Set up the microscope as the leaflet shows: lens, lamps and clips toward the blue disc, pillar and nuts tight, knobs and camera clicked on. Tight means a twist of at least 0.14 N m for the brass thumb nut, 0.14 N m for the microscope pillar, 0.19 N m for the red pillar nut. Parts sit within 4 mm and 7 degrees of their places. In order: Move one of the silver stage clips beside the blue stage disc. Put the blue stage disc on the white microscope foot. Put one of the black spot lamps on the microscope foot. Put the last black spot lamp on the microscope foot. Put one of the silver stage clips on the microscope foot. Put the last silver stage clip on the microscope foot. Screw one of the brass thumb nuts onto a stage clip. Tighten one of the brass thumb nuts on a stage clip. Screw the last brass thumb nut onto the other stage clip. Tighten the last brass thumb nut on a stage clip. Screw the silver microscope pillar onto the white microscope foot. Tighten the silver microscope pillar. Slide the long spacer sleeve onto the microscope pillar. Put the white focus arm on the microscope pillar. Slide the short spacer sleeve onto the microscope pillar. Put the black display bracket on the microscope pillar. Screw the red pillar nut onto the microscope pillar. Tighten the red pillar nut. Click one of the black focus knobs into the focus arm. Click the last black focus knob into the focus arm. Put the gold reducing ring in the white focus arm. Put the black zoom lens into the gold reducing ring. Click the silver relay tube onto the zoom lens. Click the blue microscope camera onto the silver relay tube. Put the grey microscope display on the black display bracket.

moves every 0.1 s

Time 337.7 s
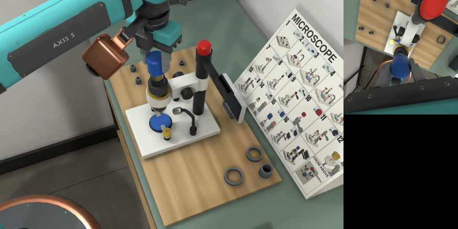C554 R492644392501600500584500447043

hold
R499501499500500500513
hold
hold
hold
R499497499
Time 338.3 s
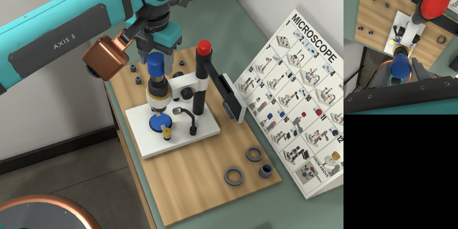C554 R492645392500600500584500447056

R499487499
R500476499500499500500
R505471501500493500500
R511473505500487500500
R519479507500481500500
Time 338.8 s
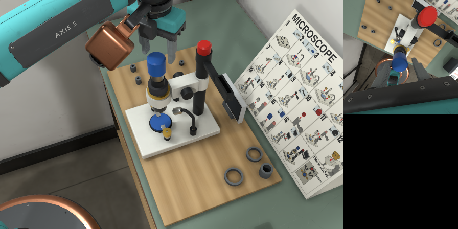C554 R495636393500600500589500455056

R526483508500478500500
R535488507500477500500
R545491506500477500482
R555495505500478500500
R562498503500478499500
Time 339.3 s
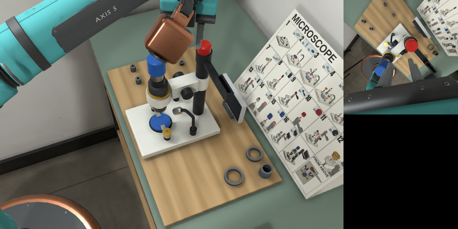C554 R513632396500600500599500488038

R566504503500479499500
R566510502500479499500
R561521502500480499500
R555533501500481499500
R542546501500484499500
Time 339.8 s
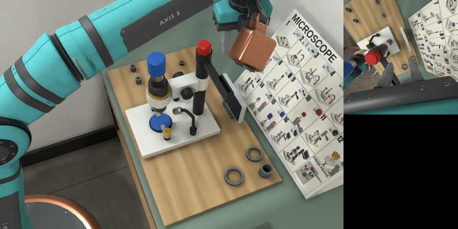C554 R538638398500600500599500516038

R530557501500487499500
R517563501500490499500
R509566501500492499500
R505564500500494500500
R504559500500495500500
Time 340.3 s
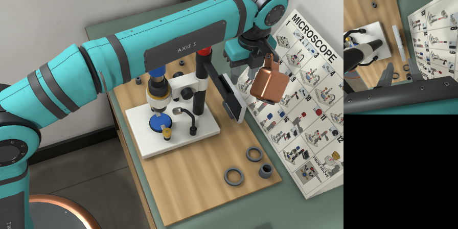C554 R547665399500600500595500532038

R503546500500496500500
R501532499
R500516499
hold
hold
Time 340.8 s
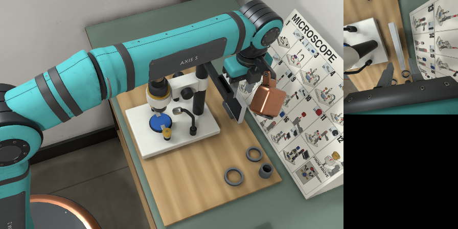C554 R548679399500600500594500535038

hold
R499507500500500500488
R499515500
R499524500
R499526500
R499523499
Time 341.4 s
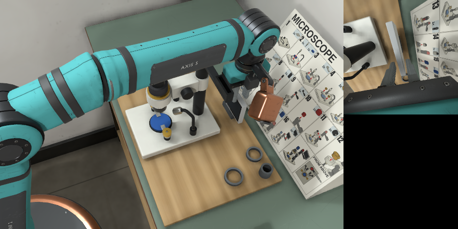C554 R548686399500600500594501535026

R499517499
R499510499
hold
hold
hold
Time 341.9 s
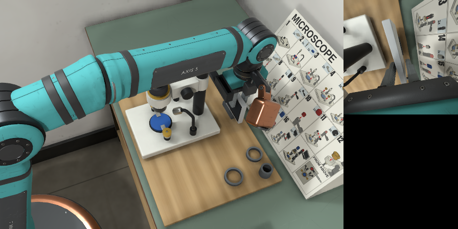C554 R548692399500600500594500535026

R499498499500500500474
hold
hold
hold
R499492499
R499480499
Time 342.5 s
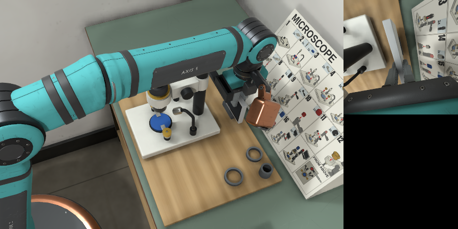C554 R548691399500600499594501535014

R499463499
R499447499
R499437499
R499432499501500500500
R499431498
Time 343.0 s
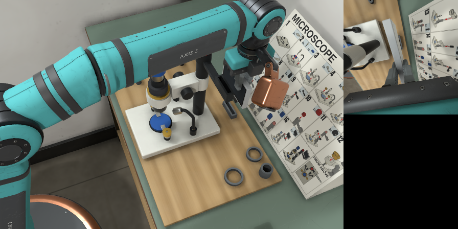C554 R548670399500600499594500535014

R498431497
R496432494
R493432490
R489435482
R484438475
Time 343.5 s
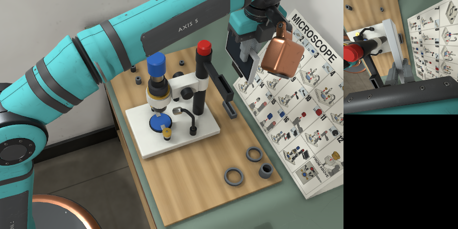C554 R546641397500600500594500535014

R480444467
R475449461
R472455456
R471459453
R471470453500500499500
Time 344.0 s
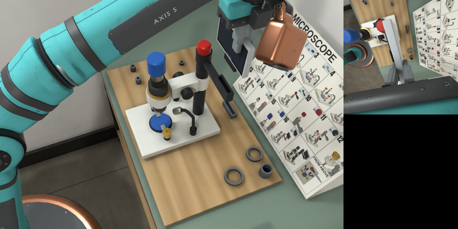C554 R537622382500600500594500535014

R473487457
R479504466
R487514480
R494514491
R498509498
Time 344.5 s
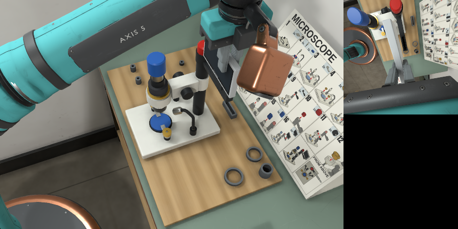C554 R528621367501600500594499535014

hold
hold
hold
R504499503497500499500
R509500506494500497500
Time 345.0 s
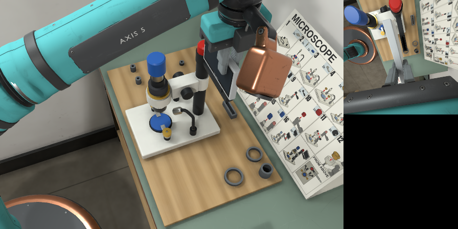C554 R529621368501600499594499535014

R511500508492500497500
R510500507493499497500
R506502504495499498500
R502505502
R499504501
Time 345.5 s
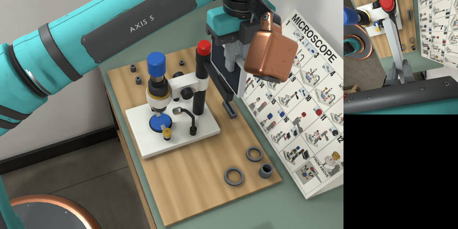C554 R533623371505599490593499536014

R497502502501500500500
R498501501503500501500
R499502498506500502500
R501503494507500503500
R501504493507500503500
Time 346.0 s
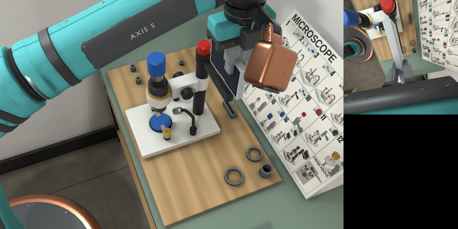C554 R533625370502600496593499536014

R500503495505500502500
hold
R499499498
hold
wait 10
R499502498
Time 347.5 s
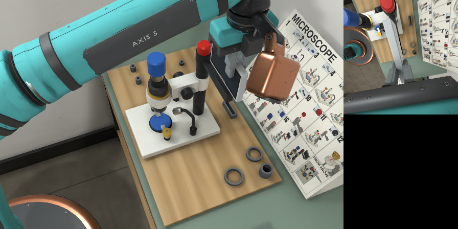C554 R533626370501600499593499536014

R499505498501500500500
R500507498
R500506497
hold
R499501498500500500500
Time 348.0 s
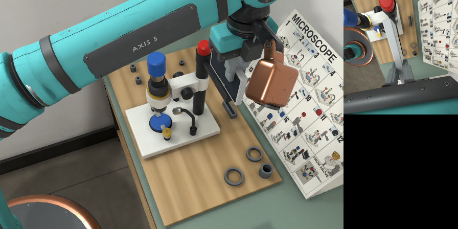C554 R533629369501600501593499536014

hold
hold
R499500498499500500512
hold
hold
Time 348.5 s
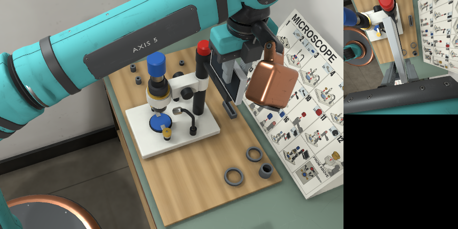C554 R533629369501600501593499536026

R499499499500500500500
R499496500500500500540
R499487499500500500540
R499475499500500499533
R499459499501500497500
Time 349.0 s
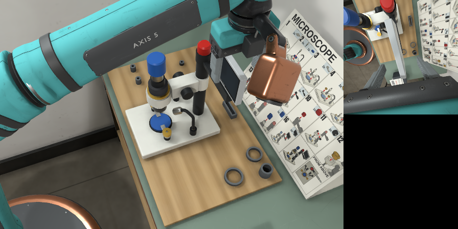C554 R533624369501600500593499536080

R500447500502500495500
R500442500504500492500
R501445500504500491500
R500457500503500492500
R500470500502500495500
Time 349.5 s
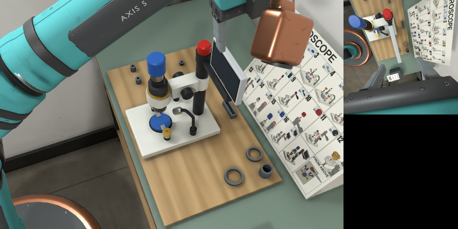C554 R534603369512599505593487535080

R500484500502500497500
R500492499
hold
hold
hold
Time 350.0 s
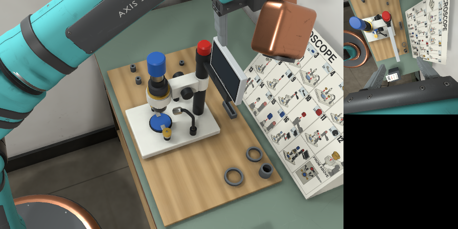C554 R534600369514599506592485535080

hold
hold
hold
hold
hold
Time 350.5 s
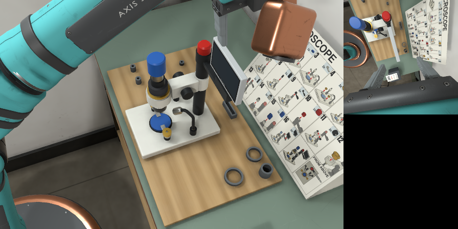C554 R534600369514599506592485535080

done
